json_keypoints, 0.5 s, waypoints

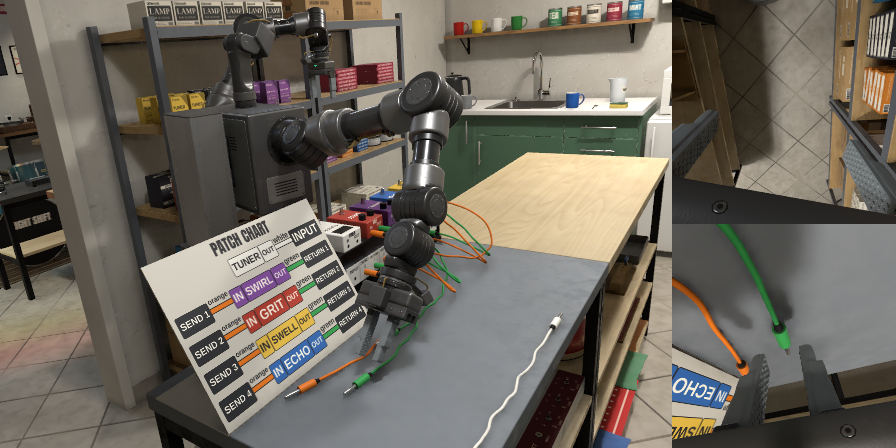R -155 -741 52, -62 -11 -77, 18 -98 0, 28. L 528 285 405, 0 0 -100, 0 100 0, 110. Base. Camera -679 -1401 576, 55 77 -31, 79 -60 -9
{"right": {"points": [-80.6, -728.0, 144.7, -159.6, -717.6, 51.7, -151.0, -764.9, 51.6]}, "left": {"points": [527.7, 284.8, 524.7, 527.7, 349.9, 404.8, 527.7, 219.9, 404.7]}, "base": [0.0, 0.0, 0.000]}

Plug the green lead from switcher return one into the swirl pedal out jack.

{"right": {"points": [-100.6, -729.6, 111.4, -179.6, -719.2, 18.5, -171.0, -766.5, 18.4]}, "left": {"points": [528.0, 285.4, 524.3, 528.0, 350.4, 404.3, 528.0, 220.4, 404.3]}}
